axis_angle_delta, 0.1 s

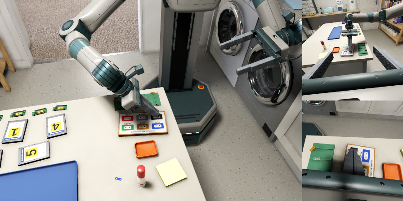R 630 -262 36, 1 61 -79, 100 -2 0, 1. L 579 8 232, 7 -95 -31, -100 -9 4, 128. Camera 1232 -356 736, -69 9 -72, 12 99 1

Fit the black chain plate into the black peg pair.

right position: 0.3 0.2 -0.2; rotation: 0.02 0.02 -1.00 2.5; gripper: 0.0
left position: 0.0 0.0 0.0; rotation: -0.61 -0.79 -0.02 0.1
